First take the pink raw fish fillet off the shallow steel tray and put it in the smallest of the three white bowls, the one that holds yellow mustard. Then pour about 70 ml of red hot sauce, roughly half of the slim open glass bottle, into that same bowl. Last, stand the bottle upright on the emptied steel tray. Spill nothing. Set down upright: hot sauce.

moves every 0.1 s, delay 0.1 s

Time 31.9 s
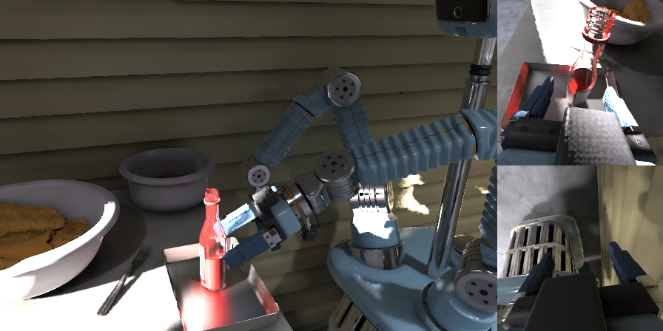C522 R519663511520598507465501594094e562549520 L490597397416550480477500597082e618546406

L479504496
L485500497
L490499498
L495498498
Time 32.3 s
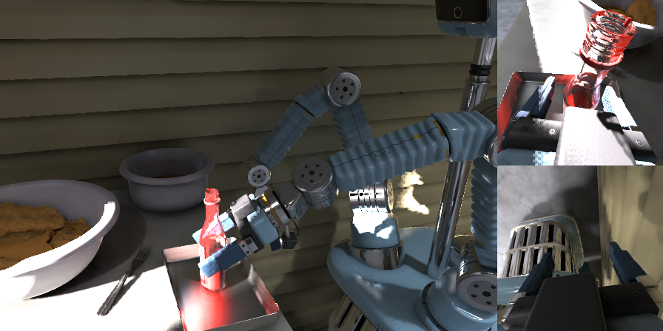C522 R519663511520598507465501594094e562549520 L481600395416550480477500597082e608547409

hold
L501498500
L501498500500500501460
L501499500500500500460
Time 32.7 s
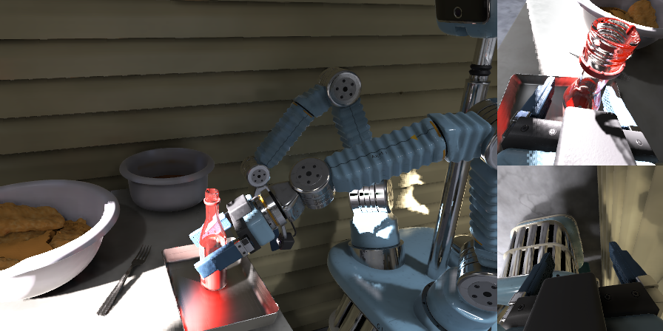C522 R519663511520598507465501594094e562549520 L481599395416550480477500597082e607547409

L501499500500500500460
L501498500500500500460
L501498501500500500460
L501498500500500500490
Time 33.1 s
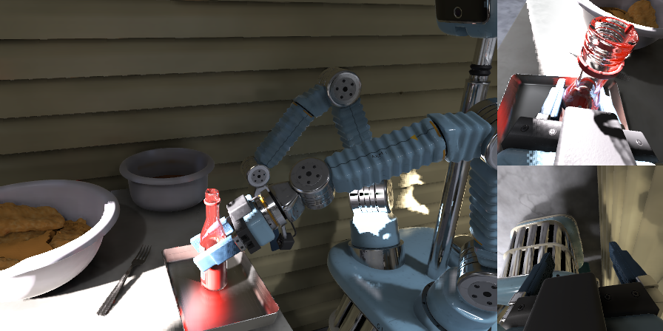C522 R519663511520598507465501594094e562549520 L481600395416550480477500597049e607547410

L501497500500500500490
L501493501500500500490
L501487502
L500479503
